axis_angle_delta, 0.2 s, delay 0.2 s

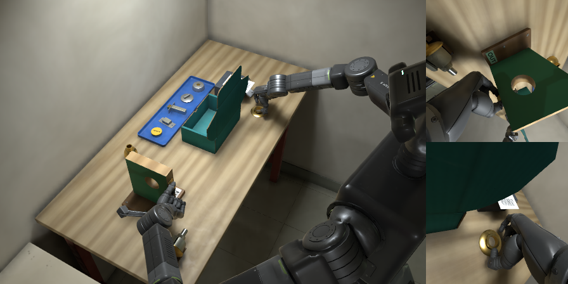R 631 -378 822, 0 0 -100, 87 -48 0, 26, tips 16 18 107, 16 75 108, 6 43 75, -10 40 66, -21 39 60. L 528 194 930, 51 -86 -3, 1 -3 100, 2, tips 14 -35 124, 16 -58 125, 7 -45 63, -10 -42 56, -22 -41 51. Base. Camera -65 637 1939, 46 -49 -74, -73 -69 0

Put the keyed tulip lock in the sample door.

right position: 0.0 0.0 -2.1; gripper: 2.7; thumb: 0.0 0.0 0.0; index: 0.0 0.0 0.0; middle: 0.0 0.0 0.0; ring: 0.0 0.0 0.0; little: 0.0 0.0 0.0
left position: 0.2 0.1 0.1; rotation: 0.00 -0.52 0.85 0.3; gripper: 0.0; thumb: 0.4 -1.5 -0.5; index: 0.3 1.6 -0.6; middle: 0.0 0.0 0.0; ring: 0.0 0.0 0.0; little: 0.0 0.0 0.0
base: 0.0 0.0 0.0
